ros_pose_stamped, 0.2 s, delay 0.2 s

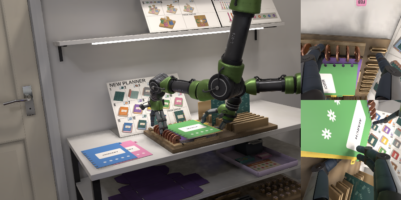R 460 147 837, 69 48 -54, 45 31 84, 26, tips 0 -22 145, 12 21 147, -12 21 146. L 571 355 840, 0 0 -100, 100 -8 0, 126, tips 0 72 145, 12 -71 147, -12 -72 147. Base. Camera -796 1016 1295, 89 -41 -21, -43 -90 -8
right_pose: {position: {x: 0.4600, y: 0.1467, z: 0.8370}, orientation: {x: 0.409, y: 0.777, z: 0.424, w: 0.222}}
right_gripper: {position: 0.0259}
right_thumb: {thumb_x: 0.0000, thumb_y: -0.0217, thumb_z: 0.1449}
right_index: {index_x: 0.0115, index_y: 0.0213, index_z: 0.1466}
right_middle: {middle_x: -0.0115, middle_y: 0.0213, middle_z: 0.1463}
left_pose: {position: {x: 0.5712, y: 0.3548, z: 0.8397}, orientation: {x: 0.735, y: 0.678, z: -0.001, w: 0.002}}
left_gripper: {position: 0.1261}
left_thumb: {thumb_x: 0.0000, thumb_y: 0.0721, thumb_z: 0.1451}
left_index: {index_x: 0.0115, index_y: -0.0711, index_z: 0.1467}
left_middle: {middle_x: -0.0115, middle_y: -0.0717, middle_z: 0.1466}
base: {forward: 0.0000, left: 0.0000, turn_left: 0.000}

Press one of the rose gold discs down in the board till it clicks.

right_pose: {position: {x: 0.4600, y: 0.1537, z: 0.8417}, orientation: {x: 0.409, y: 0.777, z: 0.424, w: 0.221}}
right_gripper: {position: 0.0265}
right_thumb: {thumb_x: 0.0000, thumb_y: -0.0226, thumb_z: 0.1454}
right_index: {index_x: 0.0115, index_y: 0.0214, index_z: 0.1466}
right_middle: {middle_x: -0.0115, middle_y: 0.0214, middle_z: 0.1463}
left_pose: {position: {x: 0.5712, y: 0.3545, z: 0.8397}, orientation: {x: 0.735, y: 0.678, z: -0.001, w: 0.002}}
left_gripper: {position: 0.1257}
left_thumb: {thumb_x: 0.0000, thumb_y: 0.0722, thumb_z: 0.1451}
left_index: {index_x: 0.0115, index_y: -0.0707, index_z: 0.1465}
left_middle: {middle_x: -0.0115, middle_y: -0.0719, middle_z: 0.1459}
